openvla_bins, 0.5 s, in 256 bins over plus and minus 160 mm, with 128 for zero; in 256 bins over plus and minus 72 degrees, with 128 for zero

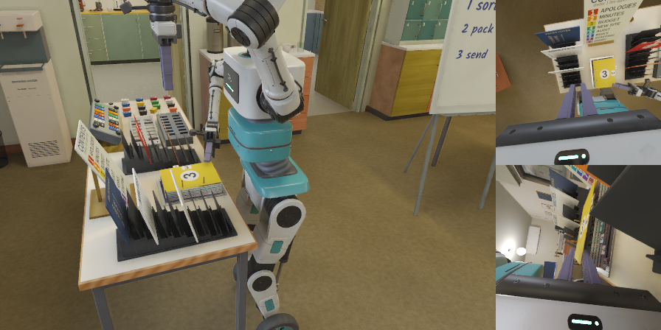R -165 -10 1388, 0 62 -79, -9 78 61, 18. L -221 -223 950, -3 88 48, -35 -46 82, 14. Base. Camera 1540, 3 -87 -49

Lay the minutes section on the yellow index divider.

126 120 142 128 128 128 37 128 128 128 128 128 128 27 128 128 128
